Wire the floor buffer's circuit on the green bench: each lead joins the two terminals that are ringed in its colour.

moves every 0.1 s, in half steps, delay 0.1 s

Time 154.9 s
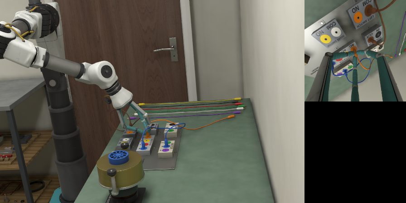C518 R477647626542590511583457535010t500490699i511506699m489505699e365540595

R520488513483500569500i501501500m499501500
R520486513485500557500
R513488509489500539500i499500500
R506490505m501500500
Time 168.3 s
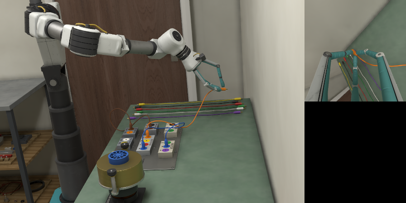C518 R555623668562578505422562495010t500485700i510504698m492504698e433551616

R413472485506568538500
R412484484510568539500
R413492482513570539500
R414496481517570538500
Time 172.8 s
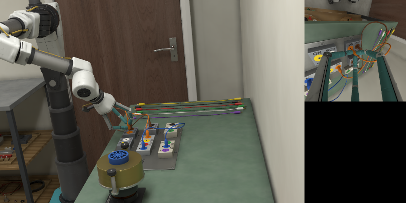C518 R458644643541575552546434559010t500485700i510504698m492504698e353536597

R502506504
R500506503
R499506504
R497504503
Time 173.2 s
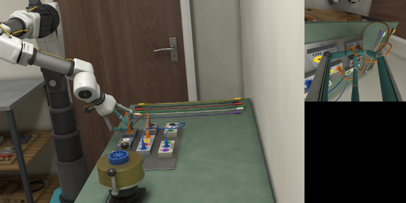C518 R459646643541575552546434559011t500485700i510505698m492505698e355537597

R497504503
hold
hold
hold
R502502507
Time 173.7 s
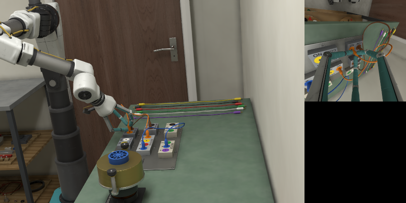C518 R458646643541575552546434559012t500485700i510506698m492506698e355537597

hold
R504502504
R503500500
R498500496
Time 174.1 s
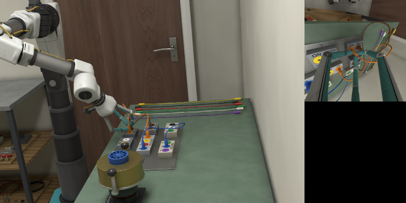C518 R459647643541575552546434559012t500485700i510506698m492506698e355537597

R494500497
R492500500
R490502505
R493502507
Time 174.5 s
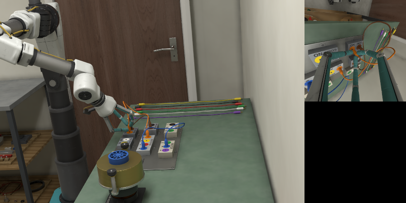C518 R458647643541575552546434559012t500485700i510507698m492506698e355537597

R499502510
R502502507
R503504506
R501506501
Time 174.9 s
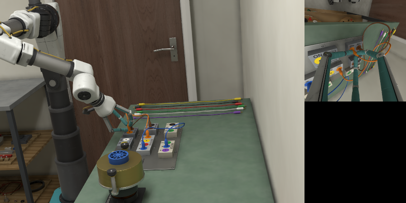C518 R458647643541575552546434559012t500485700i510507699m493507698e355537597

R500506500
hold
R497504500
R497502503
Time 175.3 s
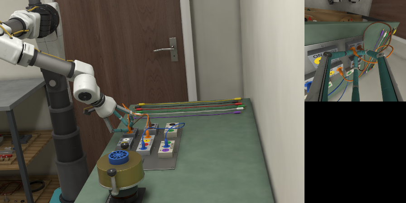C518 R458647643541575552546434559012t500485700i510507699m493507698e355537597

R497498503
hold
hold
hold
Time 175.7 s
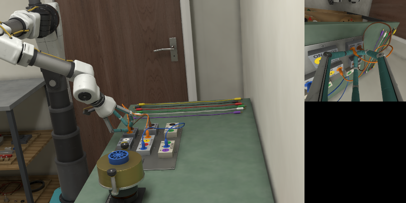C518 R458647643541575552546434559012t500485700i510507699m493507698e355537597

R499494504486500512500t500502500i502500501m496500502
R500490506471500522500t500504499i497497499m501498500
R506486514456498536500t500508497i491494497m507494497
R512484519446500540500t500500501i500499500m498500500
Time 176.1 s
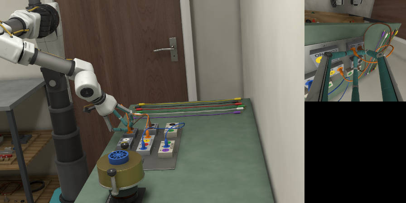C518 R458647643537580548550440563012t500487699i511507699m490506699e357535597

R517484523441500543500t500498501i501501501m497501501
R518486522441502543500m497503502
R519486520448502539500t500499500i501502501
R516488518457502531500i500501500
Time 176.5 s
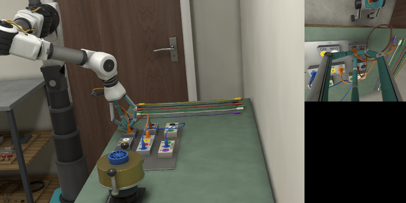C518 R458646644514597520559475577013t500487699i511506699m488506699e371539595

R509492514471502520500m501500500
hold
R497496503
hold
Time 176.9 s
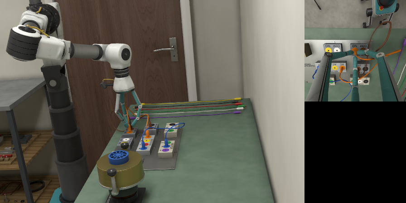C518 R460645645500600500562499578014t500487699i511507700m488507700e386545596

hold
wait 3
R496498502
hold
hold
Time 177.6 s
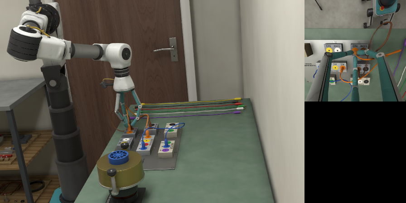C518 R459645645500600500562500578013t500487699i511507700m488507700e387545596

Rt500505500i496497500m505497499
hold
Rt500505500i496497500m505497500
Rt500501500i499499500m501500500
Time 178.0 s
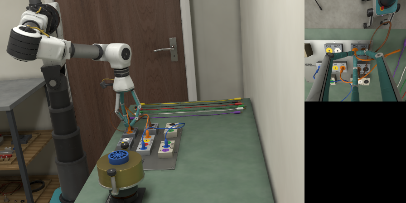C518 R459645645500600500562500578006t500491700i509505700m492505700e386545596

Rt500506498i492495497m507496497
Rt500512496i485491494m514492494
Rt500515494i481489491m518489492
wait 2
R499500501t500509497i487492495m512493495
R499502501
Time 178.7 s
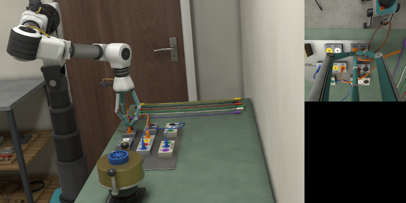C518 R459645645500600500562500578003t500493699i508505699m493504699e386545596

hold
Rt500511496i485491493m514492494
Rt500512495i483490492m516491493
Rt500513495i482489492m517490492
